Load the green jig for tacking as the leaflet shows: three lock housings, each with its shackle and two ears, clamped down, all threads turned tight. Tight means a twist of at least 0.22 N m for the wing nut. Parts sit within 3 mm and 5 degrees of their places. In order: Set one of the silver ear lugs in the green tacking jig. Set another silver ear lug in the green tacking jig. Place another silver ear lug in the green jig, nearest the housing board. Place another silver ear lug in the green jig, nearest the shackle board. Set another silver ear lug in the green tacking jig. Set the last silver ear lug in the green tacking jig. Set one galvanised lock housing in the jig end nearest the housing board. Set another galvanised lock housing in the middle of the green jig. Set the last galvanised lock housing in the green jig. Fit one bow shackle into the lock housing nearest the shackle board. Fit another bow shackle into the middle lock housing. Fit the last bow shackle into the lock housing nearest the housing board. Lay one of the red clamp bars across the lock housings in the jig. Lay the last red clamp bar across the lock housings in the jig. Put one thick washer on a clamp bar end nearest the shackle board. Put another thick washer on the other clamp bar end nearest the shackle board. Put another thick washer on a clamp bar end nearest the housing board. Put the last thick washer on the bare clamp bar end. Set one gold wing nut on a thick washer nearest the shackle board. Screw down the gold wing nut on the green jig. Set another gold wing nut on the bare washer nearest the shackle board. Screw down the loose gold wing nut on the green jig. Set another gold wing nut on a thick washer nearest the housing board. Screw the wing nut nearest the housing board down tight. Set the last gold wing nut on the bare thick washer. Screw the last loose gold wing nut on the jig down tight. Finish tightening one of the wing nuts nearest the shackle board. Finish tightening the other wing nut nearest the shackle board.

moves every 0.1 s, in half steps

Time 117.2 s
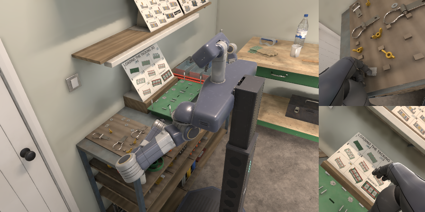C535 R554683624454587516417452528096t515488623i521606624m504606625r487607622l472604602e617721585 L469753495516599494593483466051t515498624i515409626m506456574r490460566l479461559e456690416

Li499500500
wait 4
L501502497
hold
hold
hold
Li501499499
Ri499500500m500493500r500499500
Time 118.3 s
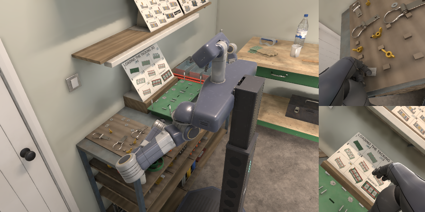C535 R554683624454587516417452528096t515488623i521606624m504606625r487607622l472604602e617721585 L469753495516599494593483466051t515498624i515409625m506456574r490460566l479461559e456690416

Ri497500500m500467494r500480501l501492504 Li501499500
Ri495500500m501445473r501448487l503463506
Ri495500500m502449457r502438457l507439486
Rm502472461r502459447l506447460
Rm501492478r502486461l505474456
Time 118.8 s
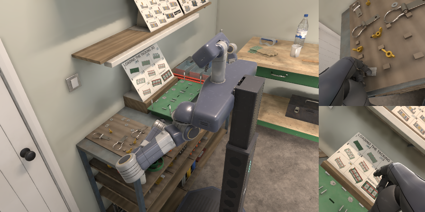C535 R555683624454587516417452528072t515488623i515605624m506545585r489541583l478543589e617721585 L469753495516599494593483466051t515498624i515408625m506456574r490460566l479461559e456690416

Rm500498492r501498487
Rm500500495r500500498
Rr500500498 Li500499500
Rr500501497l500500498
Rr500500498
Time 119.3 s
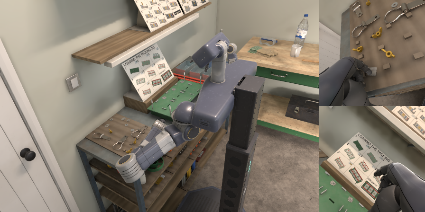C535 R554683624454587516417452528072t515488623i515605624m506544575r490540568l479539563e617721585 L469753495516599494593483466051t515498624i515408625m506456574r490460566l479461559e456690416

Rr500500499l500500498 Li499500500
Rr500500499l500500498
hold
R496498493t500507502i500487502 L501496497e497492507
R483498482t500512501i500483498 L501484497
R465500470t500511501i500485496 L502464499
R448502455499502498500t500510499i500488487 L501442497
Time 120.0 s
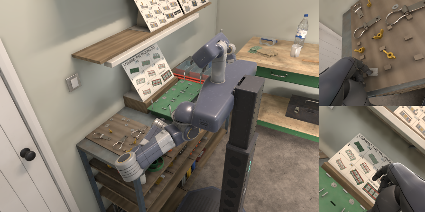C535 R550683621454588516417452529053t515499625i515588623m506544575r490540566l479539560e616722586 L469750495516598494593483466051t515498624i514408625m506456574r490460566l479461559e456688416

R436506444499504498500t500509494i501488485 L499422496
R428508435499506496500t500511488i501489489e487496513 L497406492e496452498
R426510429498506494500t500511484i501491495e490484524 L494398487e501444490
R425514428498508494500t501511487i501498498e484474537 L491396482e509446482
R428518428496510493500t501511493i500496499e476464550 L487398477499502503500
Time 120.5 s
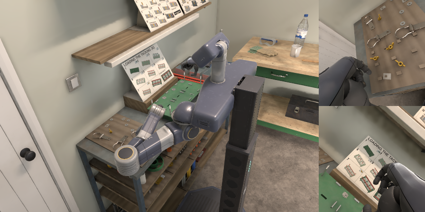C535 R531686604460590517417456534028t516515609i517573608m506544575r490540566l479539560e612719592 L468725492516599494593483466051t515498624i514408625m506456574r490460566l479461559e456675413

R429520427496510493500t500504500i501494498m500500498r500500499l500500499e463448563 L483400471504508509500
R431524426496510493500t500500499i500498501m500500499r499500500e445432573 L479404461508516519500
R431526423494512492500t500502499r500500501e416416583 L474408450512522525500
R434528424493514490500i500502501m500500501r500500501e384402583 L468416442515524529500
R436530423494514492500t500502499i500499499e373376569 L463426434518526531500
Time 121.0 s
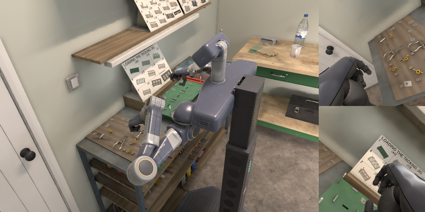C535 R512694584469594517418465545020t516522606i517570608m506544574r490540566l478539559e593699612 L461699482497600501588503452051t515498624i514408625m506456574r490460566l479461559e474676395

R436534423494514492500t500501500i500500499e364358548 L455436426521528532500
R439536423493514490500e353352517 L450446418524530532500e598664499
R441538424493514490500e347364487 L448456412524528532500e556670547
R441542424492514491500e352386460 L446468409523524528500e519644574
R444544424492516491500e362410438 L445480411519522521500e500596568
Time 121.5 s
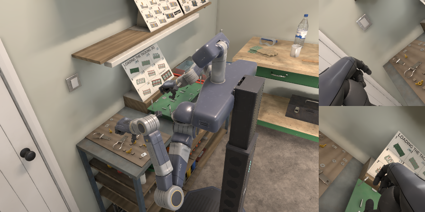C535 R496704563480597515421475556019t516523606i517570607m506544574r490540566l478539559e554663614 L446685461473593526567538436051t515498624i514408625m506456574r490460566l479461559e494716398

R449546424492516491500e372438427 L450490418516518516500
R450546423492514491500e385468423 L459494431509510511500
R453546423490512492500e400500423 L470496448503504505500
R454550425490512492500e414502423 L482496469
R455554426491512494500e423512422
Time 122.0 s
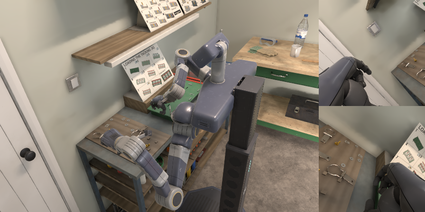C535 R482718542491599510428486568019t516523606i517570607m506544574r490540566l478539559e523655593 L435684445469587537558548434051t515498624i514408625m506456574r490460566l479461559e494722403

R456552428491512494500e431530423 L500498500
R460554426493512493500e438542426
R460556426494510494500
R461558425492510496500
R463558426492508496500
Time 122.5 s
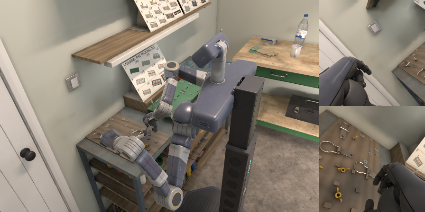C535 R470733522498600504436495576019t516523606i517570607m506544574r490540566l478539559e507666572 L435684445468588536558548434051t515498624i514408625m506456574r490460566l479461559e494721403

R464558428493508497500e470542424
R466558431494506499500e476538425
R471554435497504499500e484536429
R478544445497502499500
R485534460
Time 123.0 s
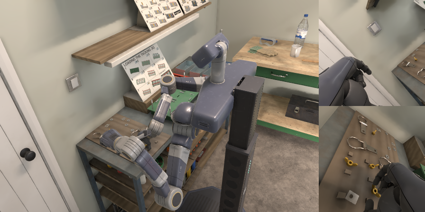C535 R461749503501600501440500580019t516523606i517570607m506544574r490540566l478539559e502677553 L435684445468588536558548434051t515498624i514408625m506456574r490460566l479461559e494722403

R490520475
hold
R502500499
hold
hold
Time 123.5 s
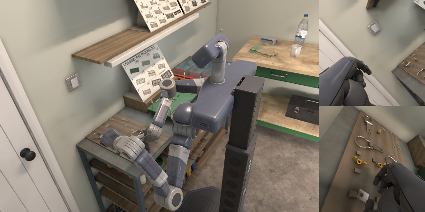C535 R460751500500600500440500580019t516523606i517570607m506544574r490540566l478539559e501679549 L435684445468588536558548434051t515498624i514408625m506456574r490460566l479461559e494721403

hold
hold
R502498503 L507496503
hold
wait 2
R504508499
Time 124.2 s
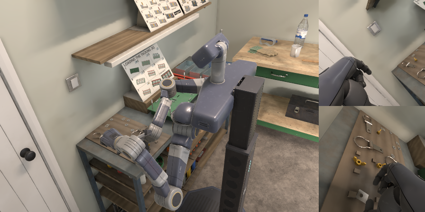C535 R459751500500600500440500580019t516523606i517570607m506544574r490540566l478539559e501679550 L435683445468588536558548434051t515498624i514408625m506456574r490460566l479461559e494721402

R505520497
R503530498
R503532498
R503528498
R503518501e499508488
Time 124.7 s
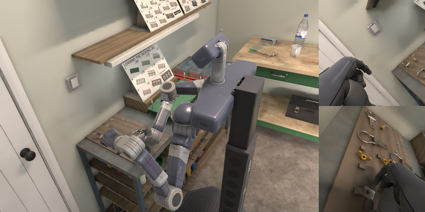C535 R460759499500600500440500580019t516523606i517570607m506544574r490540566l478539559e502683548 L435683445468588536558548434051t515498624i514408625m506456574r490460566l479461559e494721402

R503508501501500502500e500498493
hold
hold
hold
Rt501505500i500496501
hold
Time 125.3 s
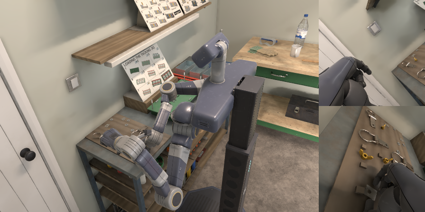C535 R460760499500600500440500580018t516524606i517570607m506544574r490540566l478539559e502683547 L435683445468588536558548434051t515498624i514408625m506456574r490460566l479461559e494721403

Ri501495500
Ri501495500
Rt500501500i500495500
Rt500502500i500495500
Rt500503500i500495500
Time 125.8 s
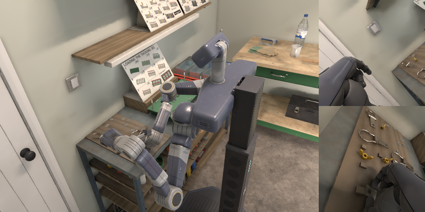C535 R460760500500600500440500580009t517529606i518562608m506544574r490540566l478539559e502683547 L435683445468588536558548434051t515498624i514408625m506456574r490460566l479461559e494721403

Rt501503500i501495500
Rt500501499i500498498r500500499
Rt500504497i501495496m500500497r500500498l501501498
Rt500507496i501493495r500500497
Rm500500497r500500497l501501497
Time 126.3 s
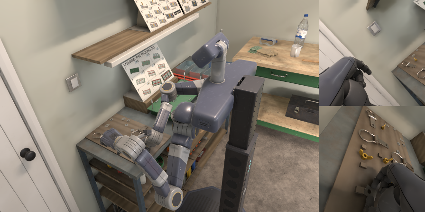C535 R460760499500600500440500580008t518530607i518562608m506544572r490540564l479540558e502683547 L435683445468588536558548434051t515498624i514408625m506456574r490460566l479461559e494721403

R503494501m500500497r500500497
R501486502i502491496m500500497r500500497l500500498
R501476502m500500497r500500497l500500498
R503470501
R506454501m500500497r500501497l500501498
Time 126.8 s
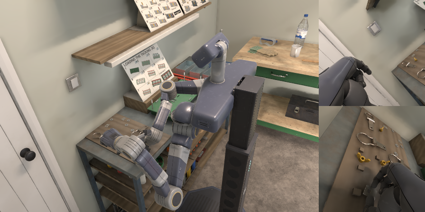C535 R460755500500600500440500580008t518530607i518562608m506544568r490540560l479540554e501681548 L435683445468588536558548434051t515498624i514408625m506456574r490460566l479461559e494721403

R504432502500498500500e499462513
R504412502m500500497r500501497l500501498e499450513
R504400502500496500500e502444513
R505394504500494500500m500501498r500501498l500501498e505442518
R508390509500494500500e508440519
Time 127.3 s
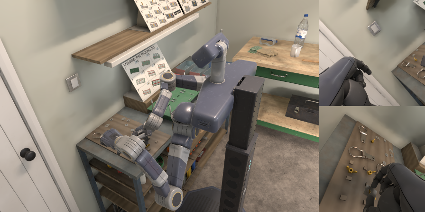C535 R460732500500600500437500578008t518530607i518562608m506544564r490541557l478541552e502668552 L435684445468588536558548434051t515498624i514408625m506456574r490460566l479461559e494721403

R511390512500496500500e511440519
R514394517500494500500m500501499r499502499e518424519
R522404529500494500500e525424529
R531420542500494500500e528442546
R540446560502494499500e531464564
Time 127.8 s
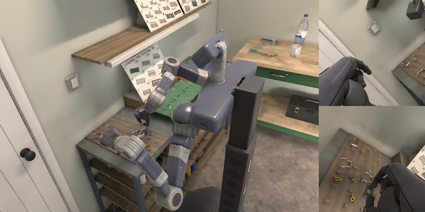C535 R463707505499600500433500575009t518530607i518562608m506546563r490543555l478542551e507650561 L435683445468588536558548434051t515498624i514408625m506456574r490460566l479461559e494721403

R550472577502494499500e537478584
R557490589499492498500e546486594
R561498591499492498500e556490597
R561500591500492500500e565492593
R561498591500492500500e570512593
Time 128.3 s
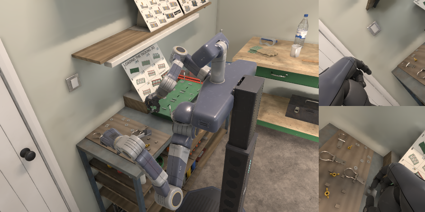C535 R479702530499600500428500569009t518530607i518562608m506546563r490543555l478542551e521645586 L435683445469588536558548434051t515498624i514408625m506456574r490460566l479461559e494721403

R561498591502492499500
R560500592502494499500
R560500592500494500500
R560500592500492500500e615542577
R560504590502494499500e615558567
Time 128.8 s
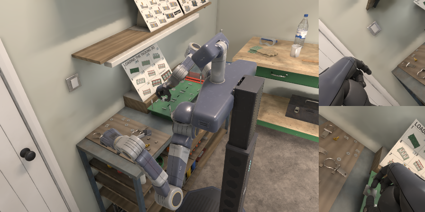C535 R493702552499600500423500564009t518530607i518562608m506546563r490543555l478542551e548653610 L435683445469588536558548434051t515498624i514408625m506456574r490460566l479461559e494721403

R558512586501494497500e622564553
R549530576500494500500e624562537
R539556558500496500500
R528582541502496499500
R517598525500496500500
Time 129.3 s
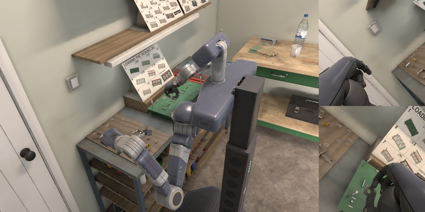C535 R505711572500600500420500560009t518530607i518562608m506546563r490543555l478542551e577670618 L436683445468588536558548434051t515498624i514408625m506456574r490460566l479461559e494721403

R509600513500496500500
R506594506
R506580501501498502500
R504560499501498502500
R502536499
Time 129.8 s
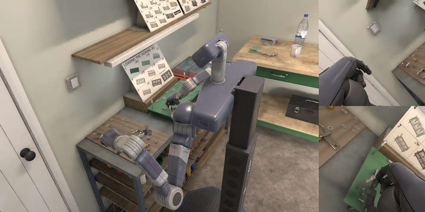C535 R507737575500600500418500557009t518530607i518562608m506546563r490543555l478542551e584685617 L435683445468588536558548434051t515498624i514408625m506456574r490460566l479461559e494721403

hold
hold
hold
hold
R502510503500498500500
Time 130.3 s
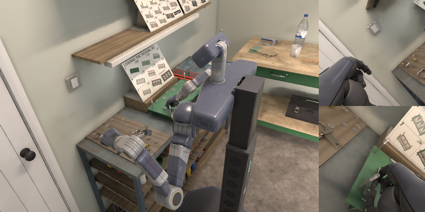C535 R507739575500600500418500557009t518530607i518562608m506546563r490543555l478542551e584686617 L435683445468588536558548434051t515498624i514408625m506456574r490460566l479461559e494721403

R502520506
R502516503
hold
hold
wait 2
R502508499
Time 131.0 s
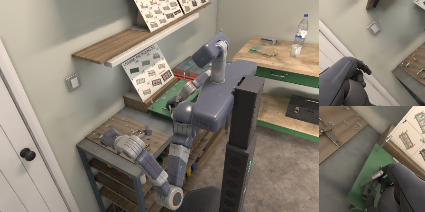C535 R507742575500600500417500556009t518530607i518562608m506546563r490543555l478542551e585687617 L435683445468588536558548434051t515498624i514408625m506456574r490460566l479461559e494721403

R502516499500502500500
R502512499
hold
hold
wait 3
R502502499
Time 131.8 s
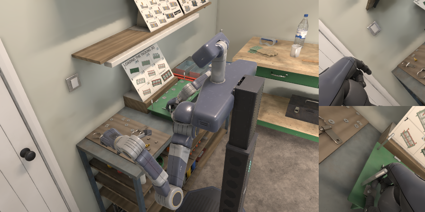C535 R507744575500600500418500557009t518530607i518562608m506546563r490543555l478542551e585689616 L435683445468588536558548434051t515498624i514408625m506456574r490460566l479461559e494721403

hold
hold
Rt500505498i500493497
Rt500502499i500498499
Rt500499500i500501500
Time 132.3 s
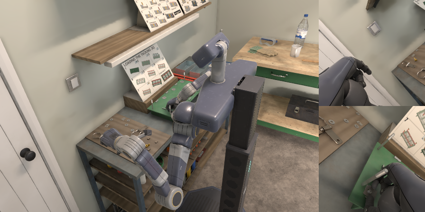C535 R507744575500600500418500557009t518530607i518562608m506546563r490543555l478542551e585689616 L435683445468588536558548434051t515498624i514408625m506456574r490460566l479461559e494721403

Rt500498500i501502500
Rt500496501i500504500
Rt500495500i500505500
Rt498489501i498513500m500499505r500498504l500498504
Rt497488501i497513500m500498507l500499503
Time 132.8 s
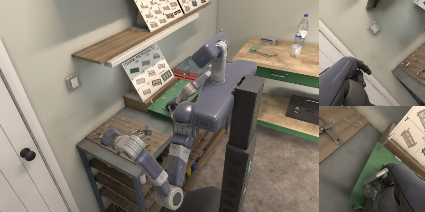C535 R507744575500600500418500557022t517521607i517572608m506545565r490542558l478541553e585689616 L435683445468588536558548434051t515498624i514408625m506456574r490460566l479461559e494721403

Rt499494499i499507500m500498507r500498507l501498506
Rt500500499i499500500m500500506r500500504l501500503
R503496501i500498500m500500504r500500502l500500503
R503488501i500498500m500500503r500500502l500500502
R502478499
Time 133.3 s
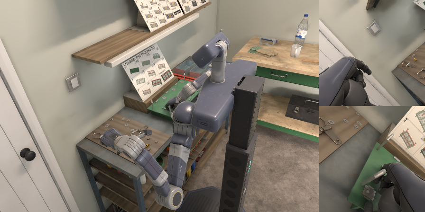C535 R507743575500600500418500557025t516519607i516575608m506543573r490541563l478540558e585689616 L435683445468588536558548434051t515498624i514408625m506456574r490460566l479461559e494721403

R502462499m500500501r500500502
R499444503r500500502l501500501e494468506
R493426514e497454507
R485418527e504450507
R476430543r500499501l500499501
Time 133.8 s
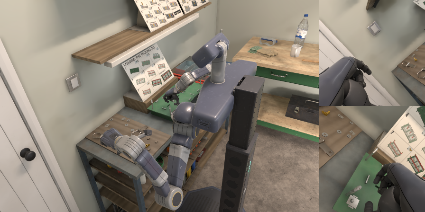C535 R504725579500600500418500557025t516519607i516574608m506544574r490541566l479540559e584680618 L435683445468588536558548434051t515498624i514408625m506456574r490460566l479461559e494721403

R471450553
R472474552
R478490539
R490498521
R499498506
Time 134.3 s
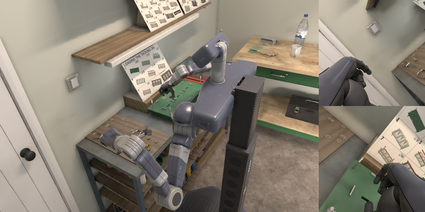C535 R498720590500600500418500557025t516519607i516574608m506544574r490540566l478539560e586677618 L435683445468588536558548434051t515498624i514408625m506456574r490460566l479461559e494721402

hold
hold
hold
B500506500
B500515500
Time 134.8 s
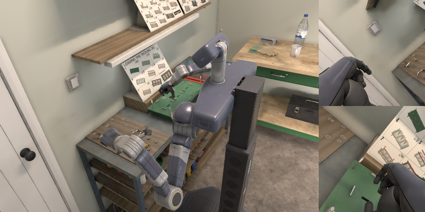C535 R498720589500600500418500557025t516519607i516574608m506544574r490540566l478539560e586677617 L435683445468588536558548434051t515498624i514408625m506456574r490460566l479461559e493721402

B501527499
B501537499
B501546498
B501553498
B502559498
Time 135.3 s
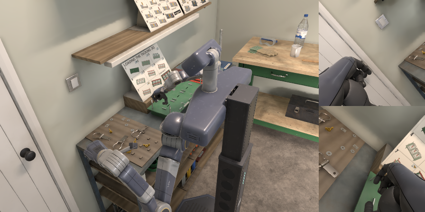C535 R485720569500600500418500558025t516519607i516574608m506544574r490540566l478539560e574677600 L421683426469588536557548434051t515498624i514408625m506456574r490460566l479461559e481721385

B502562499
B501563498
B501563498
B501561498
B502557499
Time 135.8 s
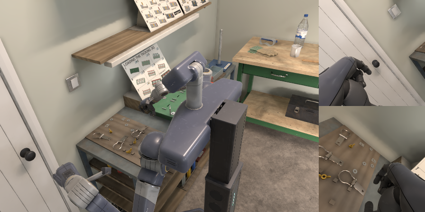C535 R465720542500600500419500558025t516519607i516574608m506544574r490540566l478539560e556677572 L400683398469588537557548433051t515498624i514408625m506456574r490460566l479461559e460721358

B501551499
B501543499
B501534499
B501524499
B500514499
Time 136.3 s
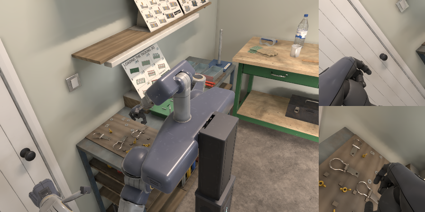C535 R454720527500600500419500558025t516519607i516574608m506544574r490540566l478539560e544677554 L389684384469588537557548433051t515498624i514408625m506456574r490460566l479461559e447721340

hold
hold
hold
hold
hold
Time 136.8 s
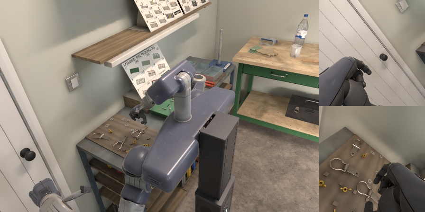C535 R454720527500600500419500558025t516519607i516574608m506544574r490540566l478539560e543677553 L389683384469588537557548433051t515498624i514408625m506456574r490460566l479461559e446721340

R487504506
R475512520498504501500
R458522534495514503500
R444528546493526507500e458520503
R439532550491536511500e454526500
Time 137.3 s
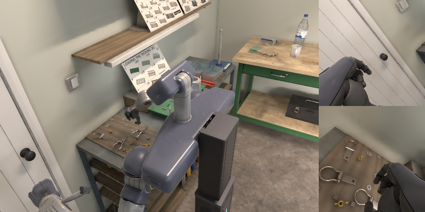C535 R443726535496600496428500569025t516519607i516574608m506544574r490540566l478539560e537681554 L389683383469588537557548433051t515498624i514408625m506456574r490460566l479461559e446721339

R441530548489544512500e450530498
R445528543490546514500e448532495
R450526540491546516500e451532493
R455524536493546517500e455528492
R456524535495546518500
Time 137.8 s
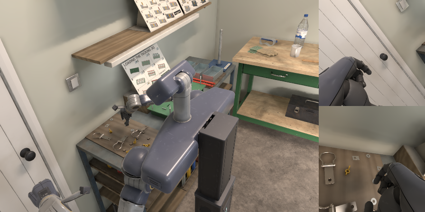C535 R428733546480598492463500593025t516519607i516574608m506544574r490540566l478539560e524689552 L389683383469588537557548433051t515498624i514408625m506456574r490460566l479461559e446721339

R458522534497546517500
R458522534497546517500
R457522533498546518500e449522482
R457522533499544520500e445516480
R455524534501544519500
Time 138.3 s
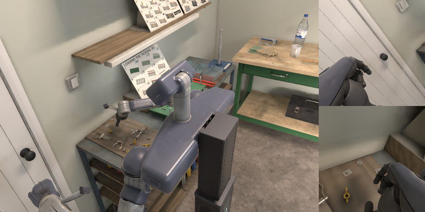C535 R415740555463593502505500600025t516519607i516574608m506544574r490540566l478539560e510695548 L389683383469588537557548433051t515498624i514408625m506456574r490460566l479461559e446721340

R452526536503546518500
R446528538504546517500
R441530541507544517500
R438530543506540515500e415498447
R440528544506534513500
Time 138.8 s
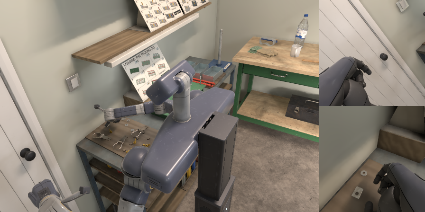C535 R398748567455586522544500590025t516519607i516574608m506544574r490540566l478539560e490699537 L389683383469588537557548433051t515498624i514408625m506456574r490460566l479461559e446721340

R452520536504520509500
R468514525
R486504515
hold
R503498500
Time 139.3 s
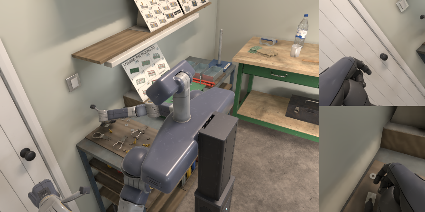C535 R392751572454585526549500587025t516519607i516574608m506544574r490540566l478539560e480698529 L389683383469588537557548433051t515498624i514408625m506456574r490460566l479461559e446721339

hold
R503502500
R504510499500498500500
R506520501500496500500
R507530503
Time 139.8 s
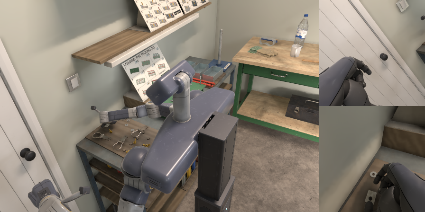C535 R392753572453585525547500588025t516519607i516574608m506544574r490540566l478539560e480699529 L389683383469588537557548433051t515498624i514408625m506456574r490460566l479461559e446721339

R505534504500498500500
R503526500
R503518500
R502508499
hold
